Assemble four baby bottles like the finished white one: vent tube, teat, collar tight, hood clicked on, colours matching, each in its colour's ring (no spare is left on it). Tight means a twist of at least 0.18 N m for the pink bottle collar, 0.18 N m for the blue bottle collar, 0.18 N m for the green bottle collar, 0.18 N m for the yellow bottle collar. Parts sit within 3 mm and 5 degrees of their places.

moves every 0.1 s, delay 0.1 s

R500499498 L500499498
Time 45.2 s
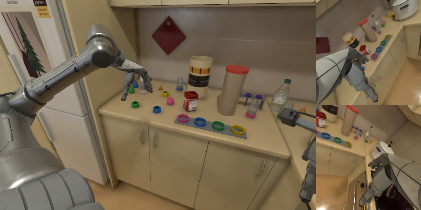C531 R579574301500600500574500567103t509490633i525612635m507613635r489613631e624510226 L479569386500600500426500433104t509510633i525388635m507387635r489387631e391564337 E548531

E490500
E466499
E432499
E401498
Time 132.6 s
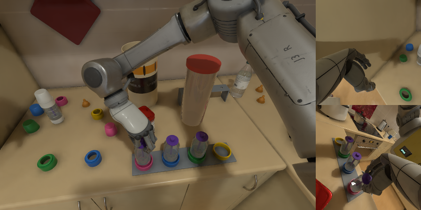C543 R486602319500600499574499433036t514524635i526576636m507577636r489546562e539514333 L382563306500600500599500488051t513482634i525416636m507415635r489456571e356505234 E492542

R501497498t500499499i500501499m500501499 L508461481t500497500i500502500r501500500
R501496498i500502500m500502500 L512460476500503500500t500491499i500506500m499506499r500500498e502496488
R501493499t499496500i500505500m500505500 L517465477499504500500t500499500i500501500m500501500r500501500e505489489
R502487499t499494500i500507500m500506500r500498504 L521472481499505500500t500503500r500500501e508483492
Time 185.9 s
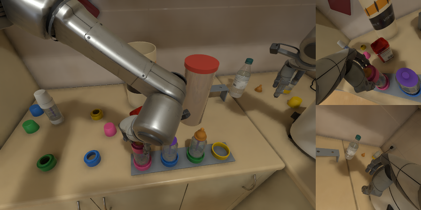C542 R605581360500600500560500580045t514520634i526581636m507582635r489544571e641516270 L484605319501600500549499413047t513482634i526418635m506419634r489454560e432500313 E492542

L498506500501555500500t503464491
L498506500500555500500t503464491e454497487
L499506499500555500500t503464491e453497484
L498506499501551500500t503464491e459497484
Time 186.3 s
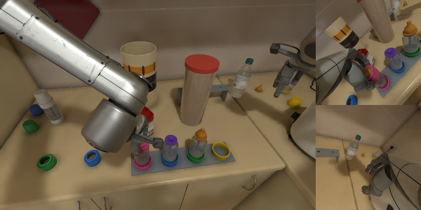C542 R605581360500600500560500580045t514520634i526581636m507582635r489544571e642516270 L485605320499600500469499405047t513482634i526418635m506419634r489454560e413496306 E492542

L498506499500545499500t503465491e473494485
L498506500500536499500t503465491
L498506500500526499500t503465491
L498506499500515499500t503465491
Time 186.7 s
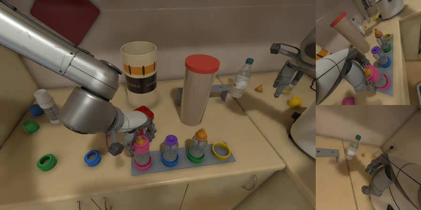C542 R606581360500600500560500580045t514520634i526581636m507582635r489544571e642516270 L485605320500600500424500435047t513482634i526418635m506419634r489454560e408490300 E492542

L498506499500506500500t503465491
Lt503465491
Lt503465491
Lt503466491i498517497m500514496
L498503500t501483498i499508499m500507499
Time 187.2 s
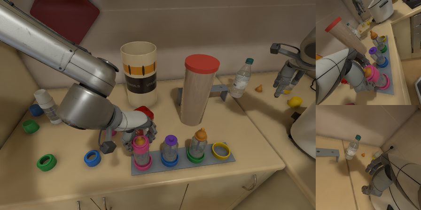C542 R605581360500600500560500580045t514520634i526581636m507582635r489544571e642516270 L485605319500600500421500439047t513482634i526418635m506419634r489454560e409489299 E492542

L498499500t500501500i500501500m500501500
L499497499i500499500m500499500
L499498499
L499495498500493499500t500499500i500499500m500499500
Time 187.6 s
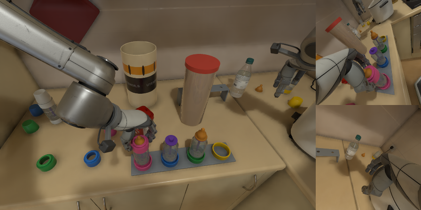C543 R606581359500600500560500580045t514520634i526581636m507582635r489544571e642516269 L485604319499600500421500439052t513485634i526417635m506417635r489454560e409488297 E492542

L499489498500481499500t500501500i500499500m500499500
L499488497500467500500t499505500i500495500m500495500r500501501e502505506
L499490498500456500500t499506500i500493500m500493500r500502505e521502511
L500494499500451500500t499503500r500501507e538501515
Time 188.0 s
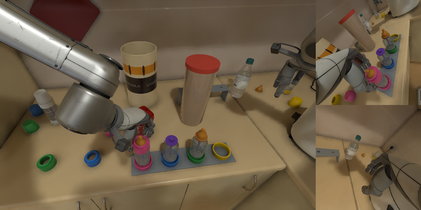C543 R606581359500600500560500580045t514520634i526581636m507582635r489544571e643516269 L485600319501600499456500410060t512489634i526412635m506413635r489455562e410490299 E492542

L501498499500450501500i500498500r500500507e549501517
L500500499501456501500t500499500r500501506
L499500498501464501500t500498500r500501505
L498500498500477501500t501495500i500504500m500503500r500501503
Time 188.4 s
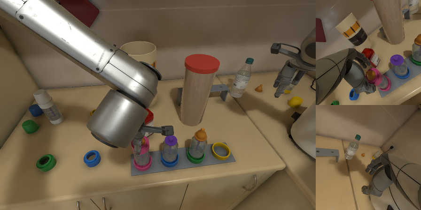C543 R605581359500600500560500580045t514520634i526581636m507582635r489544571e641516269 L484599319501600500521500402063t512489634i526410635m506410635r489456570e427490305 E492542

L499500498500490501500t501495500i500505500m500504500
Lt501495500i500505500m500504500
Lt501496500i500505500m501504500
Lt501496500i500505500m501504500
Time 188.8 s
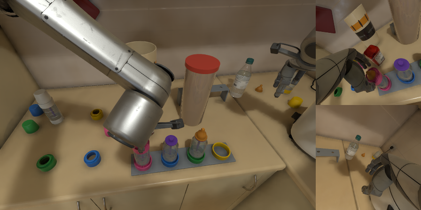C543 R605581359500600500560500580045t514520634i526581636m507582635r489544571e642516269 L485599319500600500530500405052t513483634i526416635m507414635r489456571e430491306 E492542

Lt501496500i500505500m500504500
Lt501496500i500505500m500504500
Li500504500m500504500
Lt501497500i500504500m500504500
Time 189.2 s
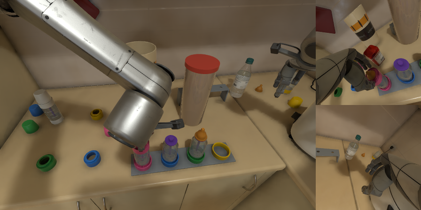C543 R605581359500600500560500580045t514520634i526581636m507582635r489544571e642516269 L485599319500600500530500405042t514479634i526422635m507420635r489456571e430491306 E492542

Lt501497500i500504500m500504500
Lt501496500i500504500m500504500
Lt500501500i500499500m500504501
Li500499500m500504501
